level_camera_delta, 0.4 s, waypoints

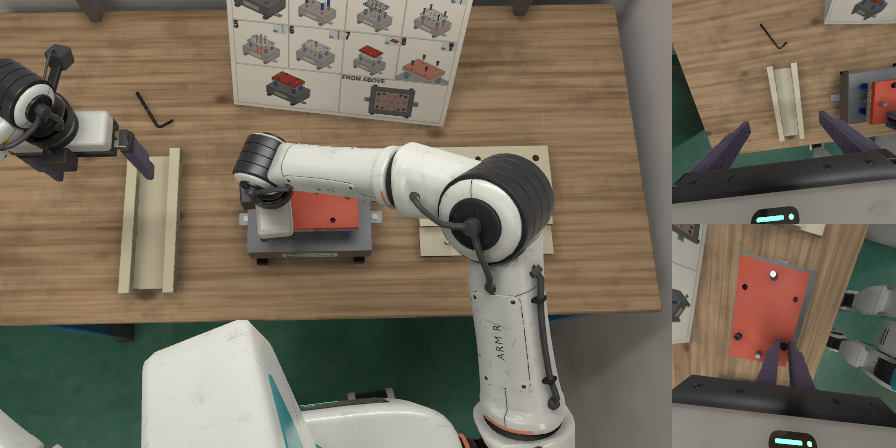R -84 945 250, 0 100 0, 10 0 -99, 16. L -353 866 305, 0 100 0, 100 0 2, 128. Base. Camera 1104, 1 97 25, 100 -1 0

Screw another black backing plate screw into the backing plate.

R500500500500410500511 L500500499 B499500500
